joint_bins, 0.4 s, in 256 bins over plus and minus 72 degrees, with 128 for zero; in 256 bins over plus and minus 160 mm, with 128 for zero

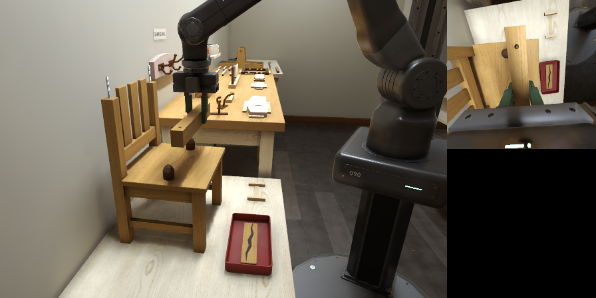R joints 54 42 81 0 57 -78, 317 -464 307, 0 0 -100, -41 91 1, 28. Torso joints 457. Base. Camera 942 35 531, -78 -51 -37, -55 83 1

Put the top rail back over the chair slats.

130 130 98 128 155 126 23 128 128 128 128
